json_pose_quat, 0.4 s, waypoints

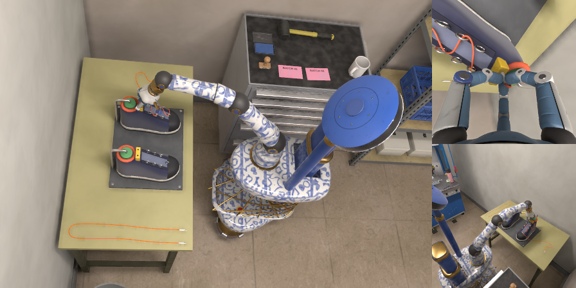R 700 -102 211, 36 -5 -93, 93 6 36, 2, tips 0 -10 132, 8 6 132, -6 3 131. Base. Camera 627 930 1962, -14 -44 -89, -99 -2 17
{"arm": {"position": [0.700, -0.102, 0.211], "rotation": [0.151, 0.677, 0.712, 0.108], "gripper": 0.002, "thumb": [0.000, -0.010, 0.132], "index": [0.008, 0.006, 0.132], "middle": [-0.006, 0.003, 0.131]}, "base": [0.000, 0.000, 0.000]}

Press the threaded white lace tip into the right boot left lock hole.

{"arm": {"position": [0.701, -0.102, 0.199], "rotation": [0.153, 0.677, 0.711, 0.109], "gripper": 0.009, "thumb": [0.000, 0.007, 0.118], "index": [-0.014, -0.008, 0.109], "middle": [0.014, -0.008, 0.109]}, "base": [0.000, 0.000, -0.001]}
